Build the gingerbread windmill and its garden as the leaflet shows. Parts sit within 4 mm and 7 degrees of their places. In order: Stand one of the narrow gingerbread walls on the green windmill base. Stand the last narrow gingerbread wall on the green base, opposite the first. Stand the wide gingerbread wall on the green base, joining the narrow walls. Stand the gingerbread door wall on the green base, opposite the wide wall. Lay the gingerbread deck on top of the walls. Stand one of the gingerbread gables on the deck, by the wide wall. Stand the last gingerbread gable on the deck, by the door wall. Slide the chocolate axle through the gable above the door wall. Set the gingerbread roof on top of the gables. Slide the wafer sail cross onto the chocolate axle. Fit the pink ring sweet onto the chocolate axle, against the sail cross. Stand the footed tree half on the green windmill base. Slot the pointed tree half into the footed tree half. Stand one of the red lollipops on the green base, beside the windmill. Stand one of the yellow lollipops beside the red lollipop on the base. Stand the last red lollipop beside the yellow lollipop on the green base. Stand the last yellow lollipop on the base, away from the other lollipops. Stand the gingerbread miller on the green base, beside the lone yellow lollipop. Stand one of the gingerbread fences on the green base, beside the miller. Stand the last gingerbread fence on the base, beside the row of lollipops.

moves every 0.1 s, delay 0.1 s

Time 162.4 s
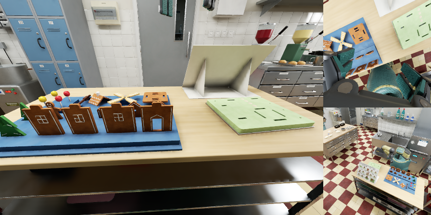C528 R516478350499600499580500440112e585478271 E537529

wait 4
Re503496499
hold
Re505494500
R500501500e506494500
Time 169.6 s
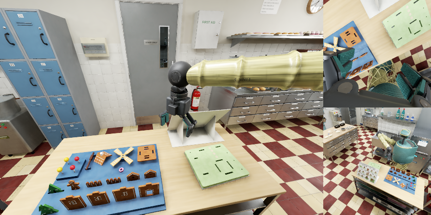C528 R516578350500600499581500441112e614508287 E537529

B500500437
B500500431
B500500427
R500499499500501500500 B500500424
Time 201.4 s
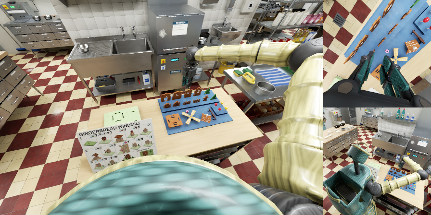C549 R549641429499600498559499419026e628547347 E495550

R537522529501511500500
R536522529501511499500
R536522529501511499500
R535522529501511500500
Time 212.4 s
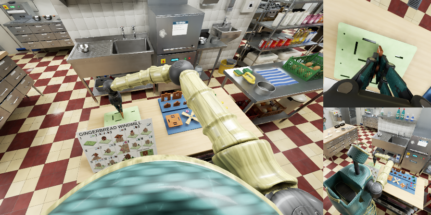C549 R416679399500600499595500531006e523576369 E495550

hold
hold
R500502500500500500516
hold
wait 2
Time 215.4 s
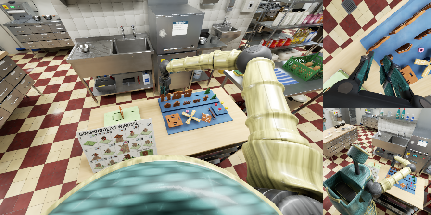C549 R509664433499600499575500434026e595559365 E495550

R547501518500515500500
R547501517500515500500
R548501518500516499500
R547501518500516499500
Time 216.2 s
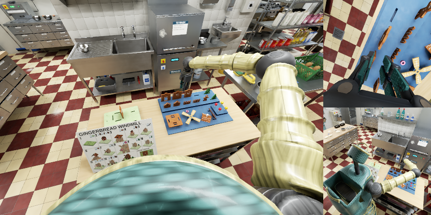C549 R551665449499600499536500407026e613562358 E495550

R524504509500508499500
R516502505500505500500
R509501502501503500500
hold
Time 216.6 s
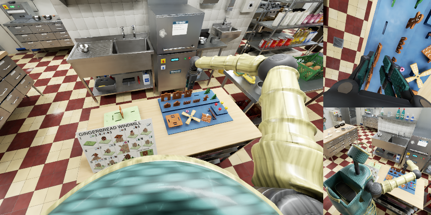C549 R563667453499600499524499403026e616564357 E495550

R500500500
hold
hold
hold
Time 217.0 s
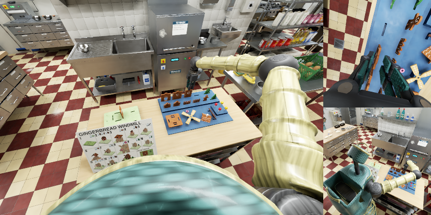C549 R563668454499600499523500403026e616564356 E495550

hold
R499499499
hold
hold
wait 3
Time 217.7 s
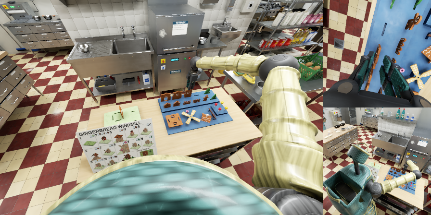C549 R563667454499600500523500403026e616564356 E495550

hold
R499507500
R498515500
R498519500499501499500
R499518501
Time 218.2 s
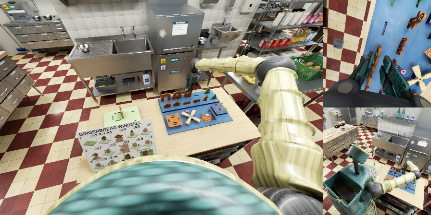C549 R563672454499600499523499403026e615566357 E495550

R499515500500500500500
R500511499
R500505499
hold
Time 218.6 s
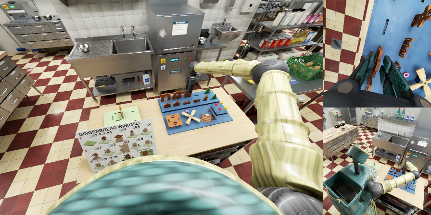C549 R563678454499600499522499403026e613570358 E495550

hold
R500499500500500500474
hold
hold
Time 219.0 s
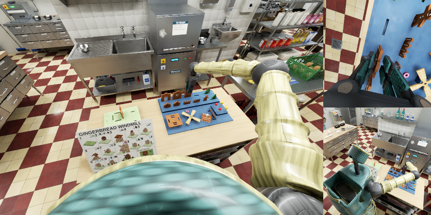C549 R563678454499600499522499403018e613570358 E495550

hold
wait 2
R499498500
R499492500
R499486500
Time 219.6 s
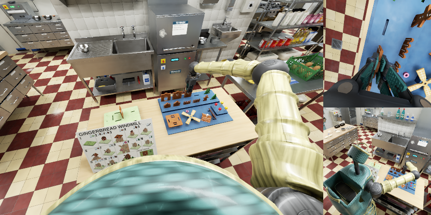C549 R563678454499600499522499403006e613570358 E495550

R500482499
R499483499
R499490499
R499496500
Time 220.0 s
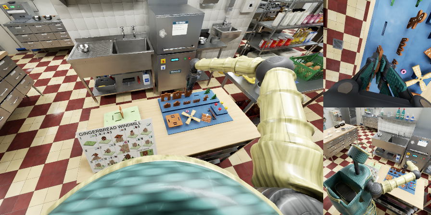C549 R563671454499600499522499403006e615566358 E495550

hold
hold
R489494509
R477488518
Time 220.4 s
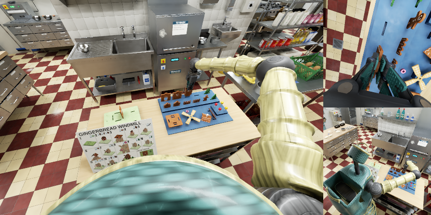C549 R563670454499600499522499403006e615566357 E495550

R463483517500496499500
R454480511501492500500
R451478504501489500500
R452478499501488500500
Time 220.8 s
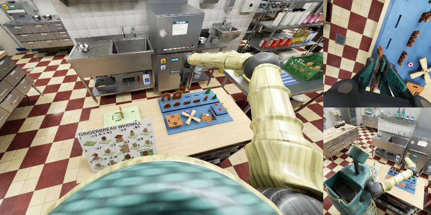C549 R546663461499600499530499405006e603565363 E495550

R451480496500487500500
R450482494500487500500
R450483491500487500500
R450483489500488500500
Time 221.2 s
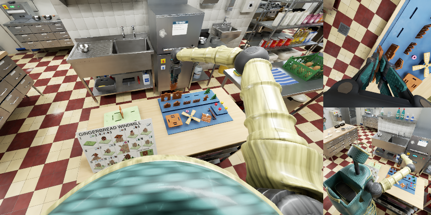C549 R524654459500600499548499413006e592561366 E495550

R450484488500488500500
R450485487500487501500
R451487485500487501500
R451488484500487500500
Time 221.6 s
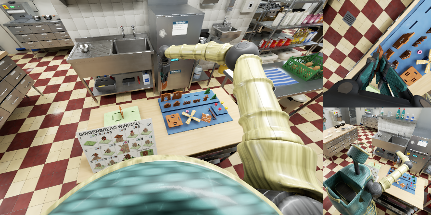C549 R503648453499600499565500424006e582557369 E495550

R451488483500488500500
R451489483500488500500e470492504
R451490482500487500500
R451491480500487500500
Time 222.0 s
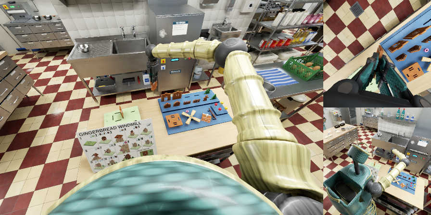C549 R481643446500600499578500438006e570555370 E495550

R452493479500488500500
R452494479500488501500
R452495478500487501500
R452496477500487500500
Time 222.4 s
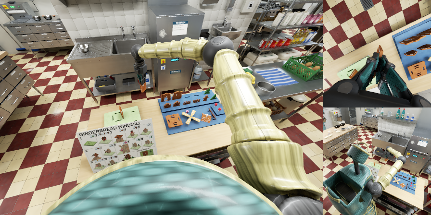C549 R459640437500600499589500454006e557553371 E495550

R452498476500487500500
R453499475500487500500
R454501474500488500500
R454503474500488501500
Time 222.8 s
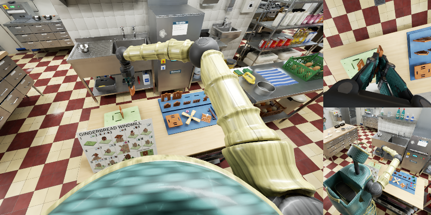C549 R439640426500600499596500473006e542554371 E495550

R454506473500487501500
R455508472500487500500
R457511471500488500500
R459514471500488500500
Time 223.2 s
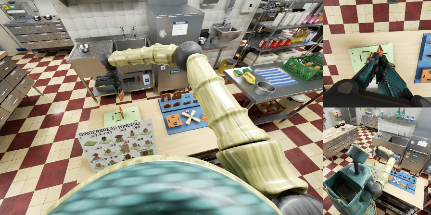C549 R418643414500600499600500492006e527557369 E495550

R461519471500487500500
R464524471500487501500
R469530471501487501500
R476534473501488501500e479517494
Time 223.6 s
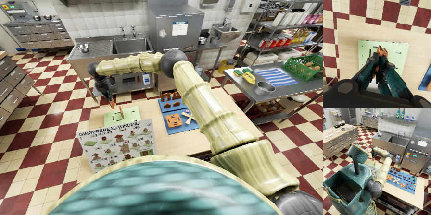C549 R402652402500600499599500511006e513563365 E495550

R485537478500489500500e484519495
R493535484500490500500e491519497
R499528489500492501500
R502520494500495501500
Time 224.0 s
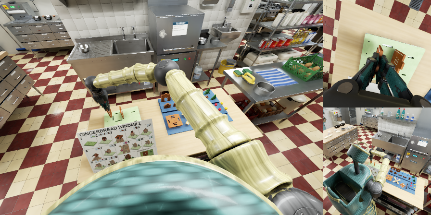C549 R396668393500600499596500528006e506572363 E495550

R502508498500498500500
hold
hold
R500500500
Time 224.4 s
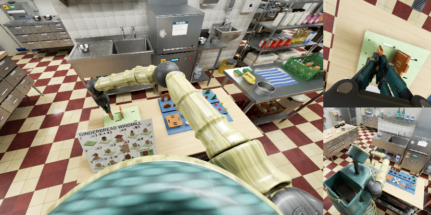C549 R396672392500600499595501531006e506575363 E495550

hold
hold
hold
R501500500
hold
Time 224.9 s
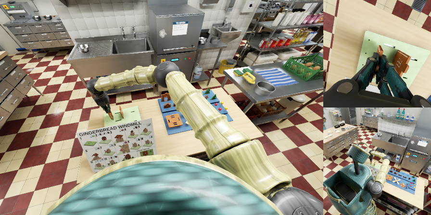C549 R396672392500600499595501531006e506575363 E495550

hold
R500499500
hold
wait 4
R499503500
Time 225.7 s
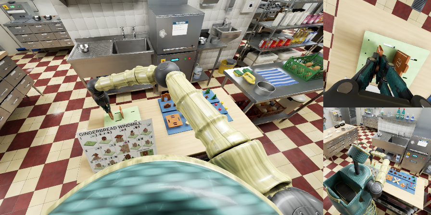C549 R397672392500600499595501530006e506575363 E495550

R499506501
R499506501
R500506500
R500507499
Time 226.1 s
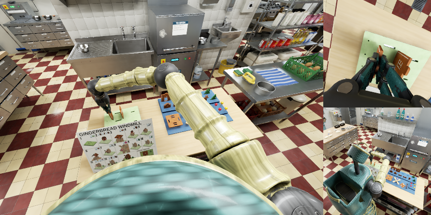C549 R396674392500600499595500530006e505576363 E495550

R500509499
R500511499
R500511500
R500506500
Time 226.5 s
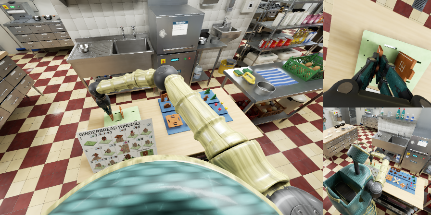C549 R396679392500600499595500530006e505579363 E495550

hold
R500502499
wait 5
R500502499500499500516
hold
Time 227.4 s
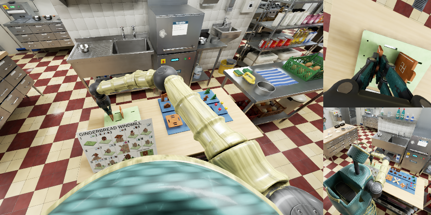C549 R396679392500600499595500531006e504580363 E495550

hold
R500500500
R500492500
R500480500
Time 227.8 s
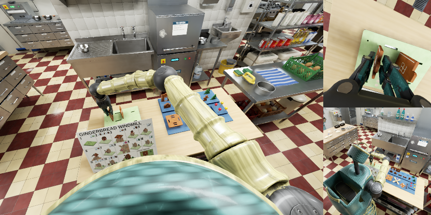C549 R396680392500600499595500531022e504580362 E495550

R503473501500501500504
R507474503
R518480507499502500500
R532486512499507500500
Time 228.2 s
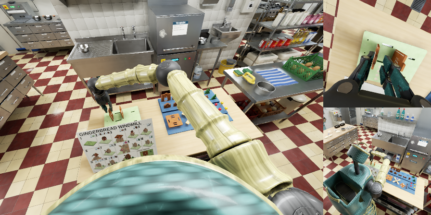C549 R399669393500600499595501530026e507574364 E495550

R544491516500512500500
R549494518500515500500
R550496519499517500500e543485509
R549498519499517500500e542486507
